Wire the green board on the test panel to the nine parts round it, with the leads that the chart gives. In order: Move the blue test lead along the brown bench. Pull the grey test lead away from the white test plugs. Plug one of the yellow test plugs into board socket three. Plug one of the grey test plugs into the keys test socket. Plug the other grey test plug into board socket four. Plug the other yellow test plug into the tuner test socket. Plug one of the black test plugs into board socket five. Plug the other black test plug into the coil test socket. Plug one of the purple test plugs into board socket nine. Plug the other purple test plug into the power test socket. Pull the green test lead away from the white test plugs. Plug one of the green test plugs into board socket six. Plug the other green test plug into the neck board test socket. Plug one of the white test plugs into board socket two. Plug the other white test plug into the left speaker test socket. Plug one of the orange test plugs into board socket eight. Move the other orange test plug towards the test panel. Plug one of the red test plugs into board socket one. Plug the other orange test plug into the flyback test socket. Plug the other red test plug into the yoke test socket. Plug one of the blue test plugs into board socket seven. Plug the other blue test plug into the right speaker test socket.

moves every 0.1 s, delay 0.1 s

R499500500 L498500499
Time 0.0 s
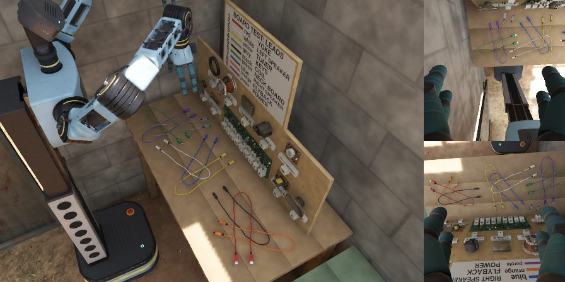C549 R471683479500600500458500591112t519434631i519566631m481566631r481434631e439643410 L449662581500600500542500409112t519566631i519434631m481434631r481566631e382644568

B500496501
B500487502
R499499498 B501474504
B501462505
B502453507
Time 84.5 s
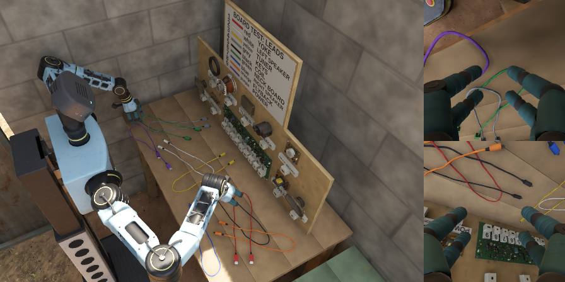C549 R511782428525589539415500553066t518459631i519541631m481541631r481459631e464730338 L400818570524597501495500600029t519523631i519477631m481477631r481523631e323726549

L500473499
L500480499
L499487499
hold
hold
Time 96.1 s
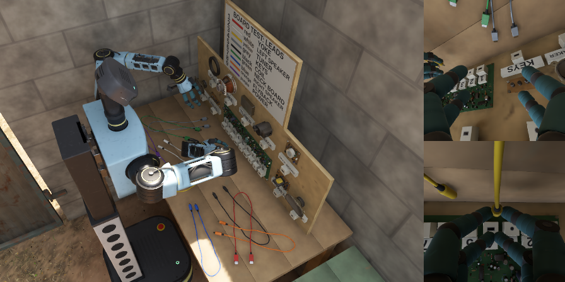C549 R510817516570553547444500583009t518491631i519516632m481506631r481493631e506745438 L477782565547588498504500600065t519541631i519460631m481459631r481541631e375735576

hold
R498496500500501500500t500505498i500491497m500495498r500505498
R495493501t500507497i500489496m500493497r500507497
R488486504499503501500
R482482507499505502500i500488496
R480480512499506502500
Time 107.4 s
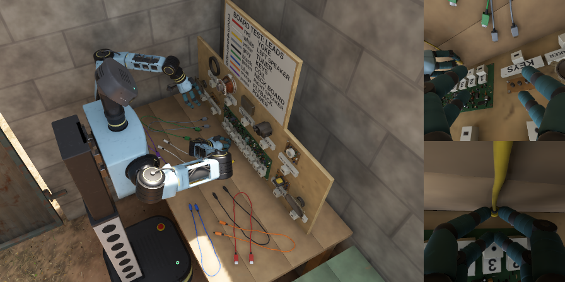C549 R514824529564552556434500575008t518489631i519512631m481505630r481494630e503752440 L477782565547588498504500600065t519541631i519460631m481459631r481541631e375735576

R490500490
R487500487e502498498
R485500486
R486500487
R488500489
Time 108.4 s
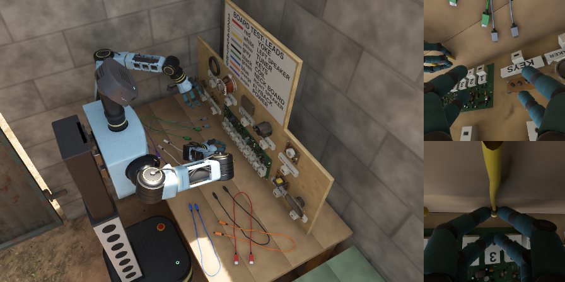C549 R508824523565551556434500575008t518489631i519512631m481505630r481494630e504752438 L477782565547588498504500600065t519541631i519460631m481459631r481541631e375736576

Rt500504499i500493498m500495498r500505498
Rt500501500i500501500m500501500r500501500
Rt500498500i500502500m500502500r500498500
Rt500496500i500504500m500504500r500496500
Rt500492500i500508500m500511500r500490500
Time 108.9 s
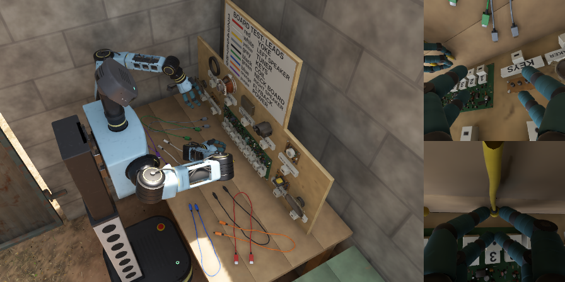C549 R508824523565551556434500575011t518487631i519513631m481507631r481492631e504752438 L477782565547588498504500600065t519541631i519460631m481459631r481541631e375736576

Rt500492499i500509499m500511500r500490500
Rt500496500i500509500
Ri500507500
Rt500501500m500502500r500498500
Ri500499500m500498500r500502500
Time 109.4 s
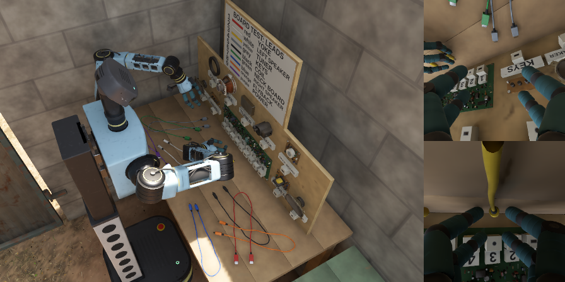C549 R508824523565552556434500575026t518480631i519522631m481518631r481482631e504752438 L477782565547588498504500600065t519541631i519460631m481459631r481541631e375736576

Rt500504498i500491498m500493498r500507498
Rt500504499i500492498r500506498
Rt500500501i500498501m500503501r500497501
R502499501499500501500
R503499502
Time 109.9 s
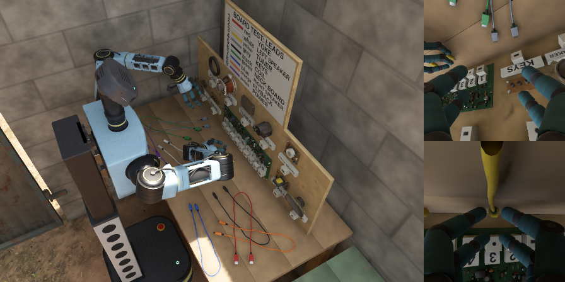C549 R508824523565552556434500575018t518482631i519517630m481515630r481485630e504752438 L477782565547588498504500600065t519541631i519460631m481459631r481541631e375736576

R504500503i500503501
R503500502499500501500m500501500r500499500
R502500501
hold
hold
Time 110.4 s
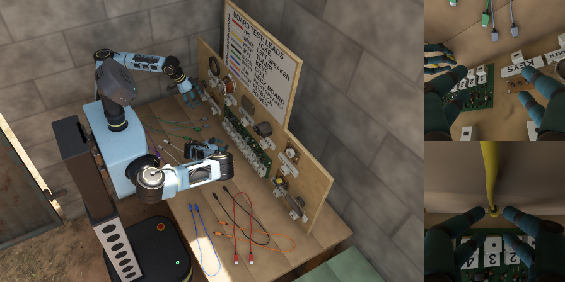C549 R509824524564553556434500575021t518481631i519518631m481519631r481481631e504751438 L477782565547588498504500600065t519541631i519460631m481459631r481541631e375736576

hold
R501501500t500506500i500496500m500494500r500505500
R502503501
R502503501t500506500i500495500r500505500
Rt500506500i500495500m500494500r500505500
Rt500506500m500494500r500505500
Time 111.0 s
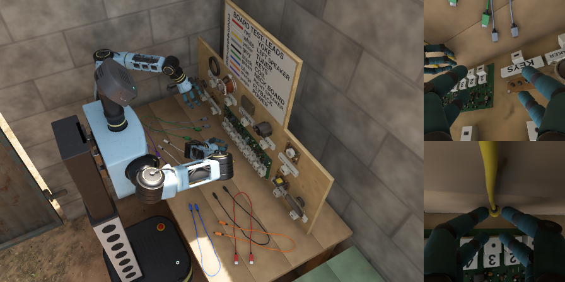C549 R509824525564553556434500575014t518487632i519516631m481514631r481486631e504752438 L476782565547588498504500600065t519541631i519460631m481459631r481541631e375736576

Rt500506500i500495500r500505500
Rt501501499i500499500m500494500r500505500
Rm500495500r500505500
Rt501502499m500498500
Rt500507498i500494498m500496497r500504497
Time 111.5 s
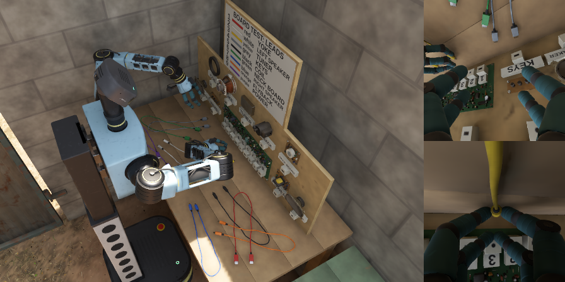C549 R509824525563554556434500575010t518489631i519515631m481506632r481492631e504752438 L476782565547588498504500600065t519541631i519460631m481459631r481541631e375736576

Rt500509498i500490497m500493496r500507496
Rt500508497
hold
hold
R501501499
R501499499
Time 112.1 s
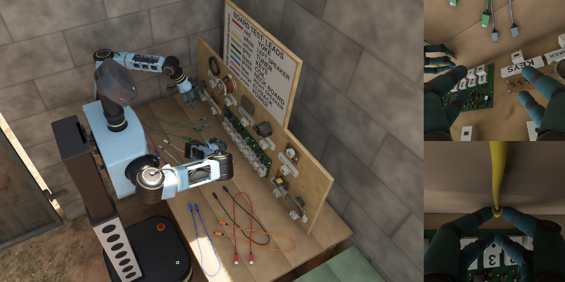C549 R509824525563553556434500575008t518492631i519516631m481506631r481493630e504752438 L476782565547588498504500600065t519541631i519460631m481459631r481541631e375736576

R501497499
R501494499
R500490499
R499486499t500504498i500492497m500496498r500504498
R499485499t500503499i500493498m500497499r500503499
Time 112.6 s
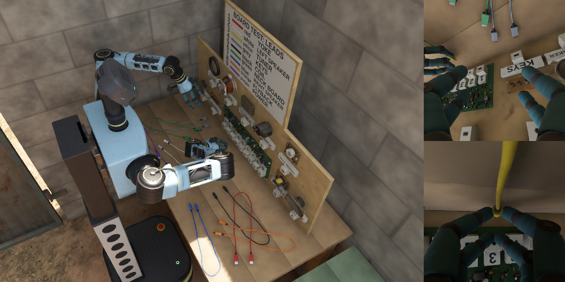C549 R510823525564554555434500575008t518492631i519516631m481506631r481493630e504751438 L477782565547588498504500600065t519541631i519460631m481459631r481541631e375736576

R500484499
R500487499
R500490499
Re501494500
R500496499
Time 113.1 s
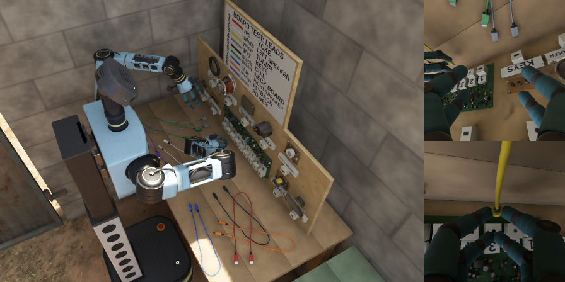C549 R510818525564554555434500575009t518491632i519516631m481506631r481493631e506748437 L477782565547588498504500600065t519541631i519460631m481459631r481541631e375736576

hold
hold
hold
R498496498500501500500t500505498i500491497m500495498r500505498
R495492497500502500500t500506498i500489496m500493497r500507497
R488485496500506501500t500507498
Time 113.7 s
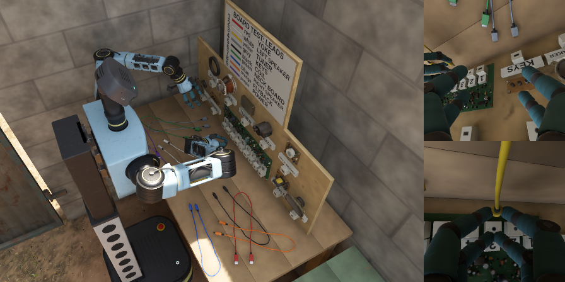C549 R509817525564554555435500576008t518491631i519515631m481506631r481493631e506747438 L477782565547588498504500600065t519541631i519460631m481459631r481541631e375735576

R481480494500509501500
R478479494499513501500
R479481496499514501500t500508497i501487495m500491496r500509496
R490491501499513501500t500509496i501485494m500489495r500511495
R501500506499511501500t500510495i501483493m500487493r500512494
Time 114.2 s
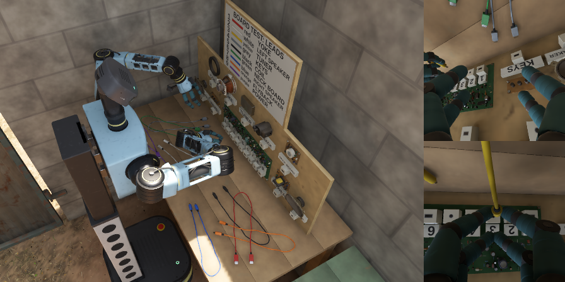C549 R503810523570555546445500584008t518492632i519515631m481505631r481493630e504746441 L477782565547588498504500600065t519541631i519460631m481459631r481541631e375735576

R512509509500507501500t500509496i501485494m500489495r500510495e491506511
R518513511t500506498i501489496m500493497r500506497
R517513509500502500500t500507497i501487495m500492496r500508496
R513509506t500508496i501485494m500490495r500510495
R507505503t500510495i501483493m500488493r500513494
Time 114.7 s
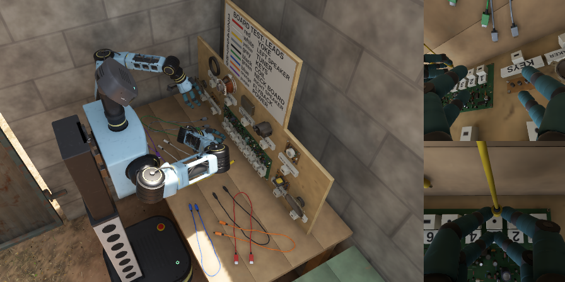C549 R508814527573556539453500588008t518492632i519515631m481505631r481493630e501749445 L477782565547588498504500600065t519541631i519460631m481459631r481541631e375736576

R503502501501500500500t500509496i501485494m500490495r500510495
Rt500506498i501489496m500494497r500507497
Ri501489496
Ri501489496
Ri501489496
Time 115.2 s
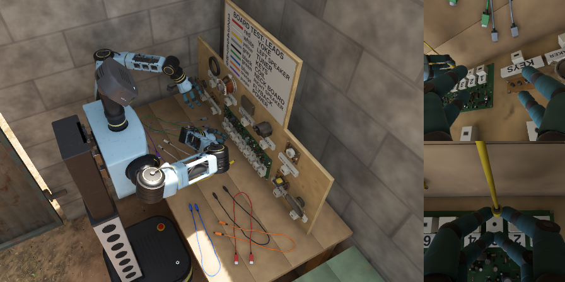C549 R509815528573556539453500588008t518491632i519515631m481505630r481494630e500749445 L477782565547588498504500600065t519541631i519460631m481459631r481541631e375735576

R500499499
R503496500500501500500
R506492501
R509490502500502501500
R510489502500502501500
R510491502
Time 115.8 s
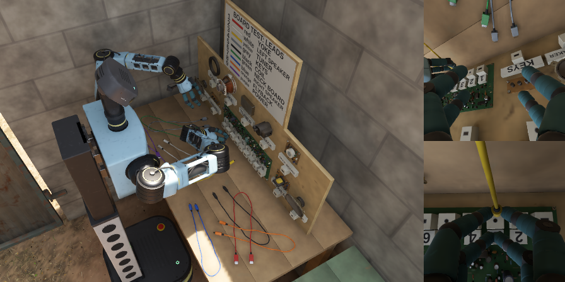C549 R511813528573556538454500589008t518491632i519515631m481506630r481494630e500749445 L477782565547588498504500600065t519541631i519460631m481459631r481541631e375735576

R508493502500501500500
R505496501500501500500
hold
hold
R500499499
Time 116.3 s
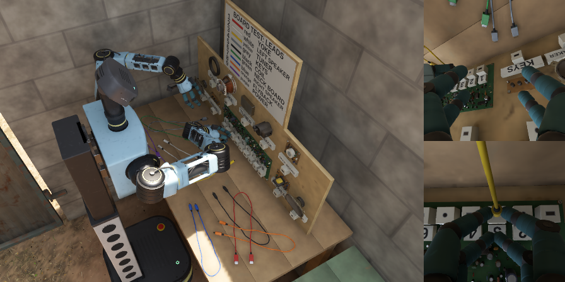C549 R514811529574556537456500590008t518491632i519515631m481506630r481494630e501748445 L477782565547588498504500600065t519541631i519460631m481459631r481541631e375735576

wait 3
R500500499
R501500499
R502500500
R503500501
R504500501
hold
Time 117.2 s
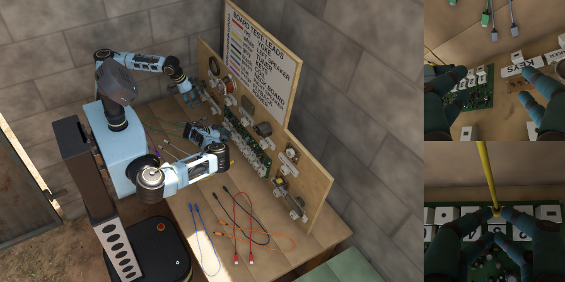C549 R515811530574556537455500590008t518491632i519515631m481506630r481494630e501748445 L477782565547588498504500600065t519541631i519460631m481459631r481541631e375735576

R502499500
R502499499
hold
R502499500
hold
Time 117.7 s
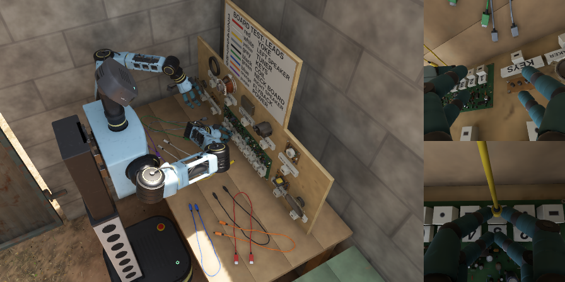C549 R516811530574556537456500590008t518491632i519515631m481506630r481494630e501748445 L477782565547588498504500600065t519541631i519460631m481459631r481541631e375735576

R501499500
R502500500
hold
R503500500
Ri501488495m500492496
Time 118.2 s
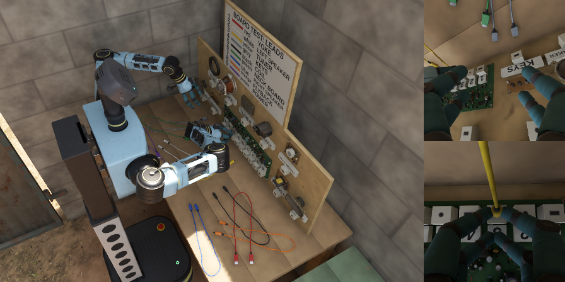C549 R516811531574556537455500590008t518491632i519515631m481506630r481494630e501748445 L477782565547588498504500600065t519541631i519460631m481459631r481541631e375736576

Rt500508496i501486494m500490495r500509495
Rt500509495i501484493m500488494r500511494
Rt500511495i501482492m500487493r500513493
Rt500512495i501481492m500485492r500515493
Rt500513495i501479491m500483491r500516492
Rt500513494i501479490
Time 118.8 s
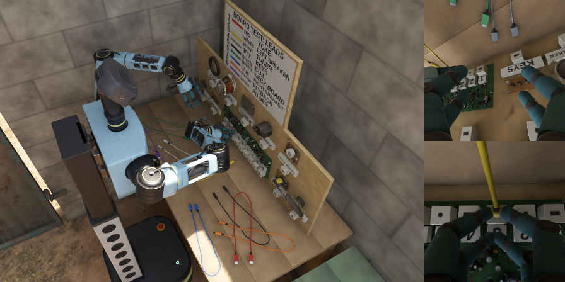C549 R516811531574557537455500589007t518492631i519514631m481505630r481494630e501748445 L477782565547588498504500600065t519541631i519460631m481459631r481541631e375736576

Ri501479490
R502499500i501480490
hold
R503499500
hold
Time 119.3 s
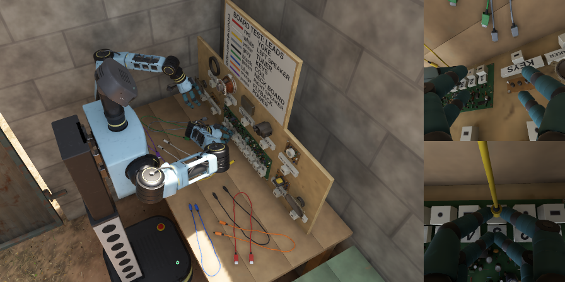C549 R516811531574557537455500589006t518492631i519514631m481505630r481494630e501748445 L477782565547588498504500600065t519541631i519460631m481459631r481541631e375736576

R503500500
R504500500
hold
R504500501
hold
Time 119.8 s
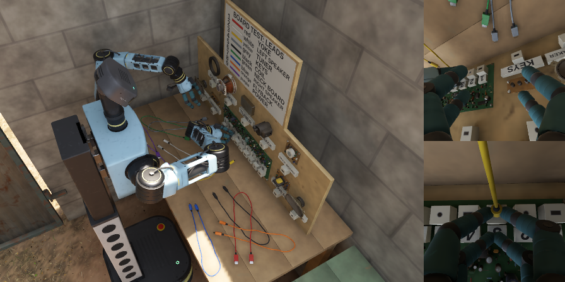C549 R517811531574557537455500589006t518492631i519514630m481505630r481494630e501748445 L476782565547588498504500600065t519541631i519460631m481459631r481541631e375736576

R504500501
hold
R504499500i501480491
hold
hold
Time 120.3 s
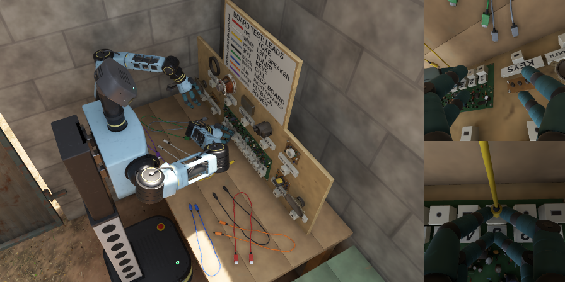C549 R517811531573557537455500589006t518492631i519514630m481505630r481494630e500748445 L476782565547588498504500600065t519541631i519460631m481459631r481541631e375736576

R501500499t500507497i501490496m500491496r500508496
R499500498t500499500i500500499m500501500r500501500
Rt500498500i500502500m500502500r500498500
R499500498t500496500i500504500m500504500r500496500
R497500498500499499500t500492500i500507501m500509500r500492500
R495501498501499498500t500492500i500508501r500492501
